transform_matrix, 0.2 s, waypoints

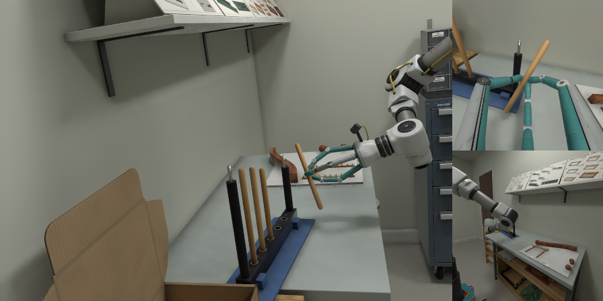R 601 -160 149, 94 -17 -31, -27 -91 -32, 8, tips 0 -18 199, 6 3 198, -4 3 198. Base. Camera 689 1027 560, 12 -96 -25, -99 -8 -14
matrix: 0.228 -0.271 0.935 0.601 -0.387 -0.906 -0.168 -0.160 0.893 -0.324 -0.311 0.149; gripper: 0.008; thumb: 0.000 -0.018 0.199; index: 0.006 0.003 0.198; middle: -0.004 0.003 0.198
base: 0.000 0.000 0.000

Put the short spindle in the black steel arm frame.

matrix: 0.099 -0.144 0.985 0.637 -0.168 -0.978 -0.126 -0.082 0.981 -0.153 -0.121 0.171; gripper: 0.000; thumb: 0.000 -0.007 0.195; index: 0.002 -0.004 0.196; middle: 0.002 -0.009 0.194
